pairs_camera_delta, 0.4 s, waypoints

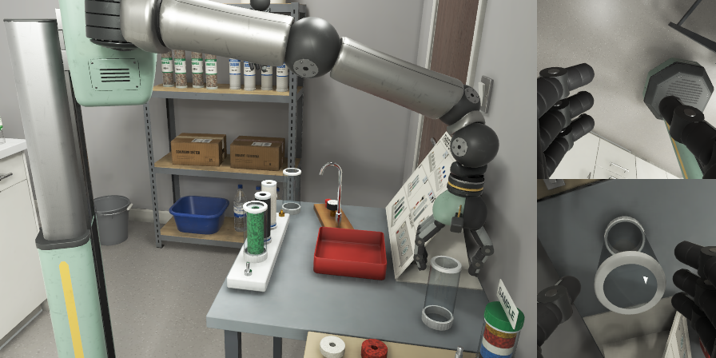R 345 159 846, -5 93 35, -93 -17 33, 73, tips 0 -46 145, 23 45 147, 0 45 147, -23 45 147. L -30 -425 1666, 0 94 33, 35 31 -88, 52, tips 0 36 145, 23 -33 147, 0 -34 146, -23 -34 146. Base. Camera 1429, 0 -94 -34

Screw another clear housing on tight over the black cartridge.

R: position x=+0 y=+0 z=+0 grip=-19 thumb thumb_x=+0 thumb_y=+11 thumb_z=+0 index index_x=+0 index_y=-10 index_z=+0 middle middle_x=+0 middle_y=-10 middle_z=+0 ring ring_x=+0 ring_y=-10 ring_z=+0 | L: position x=+0 y=+0 z=+0 grip=+1 thumb thumb_x=+0 thumb_y=+1 thumb_z=+0 index index_x=+0 index_y=+0 index_z=+0 middle middle_x=+0 middle_y=+0 middle_z=+0 ring ring_x=+0 ring_y=+0 ring_z=+0 | base forward=+0 left=+0 turn_left=+0.0
